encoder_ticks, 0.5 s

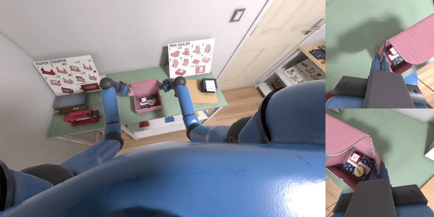R joints 0 11 92 28 -71 -43, 614 -121 948, 50 44 -75, 66 -75 0, 6. L joints -2 17 94 16 -88 -35, 614 133 977, 36 -30 -88, -64 -77 -1, 6. Torso joints 764. Base. Camera 90 -14 1668, 42 -10 -90, -22 -97 0
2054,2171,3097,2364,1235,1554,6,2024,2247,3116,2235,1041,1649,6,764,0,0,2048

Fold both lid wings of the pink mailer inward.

1834,2116,3164,1890,1322,2277,0,1876,2211,3165,1963,1081,2217,0,764,0,0,2048
